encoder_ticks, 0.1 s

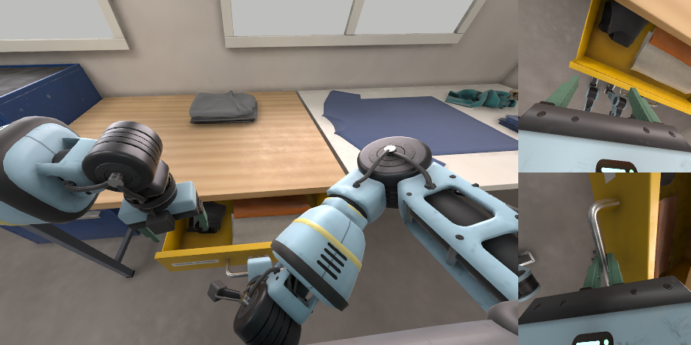R joints 118 6 -118 131 42 -94 43, 352 -20 713, 52 1 -85, 85 1 52, 12. L joints 122 40 -84 125 -89 95 -86, 414 142 854, 1 0 -100, 17 -99 0, 89. Torso joints 305. Base. Head -6 46. Camera 225 -9 1207, 70 -7 -72, -10 -99 0
3389,2113,706,3542,2529,975,2535,12,3433,2506,1097,3469,1039,3129,1073,89,305,0,0,2048,1982,2568

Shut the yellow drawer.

3393,2112,700,3534,2512,977,2529,9,3433,2507,1097,3469,1039,3128,1072,89,305,0,0,2048,1983,2567
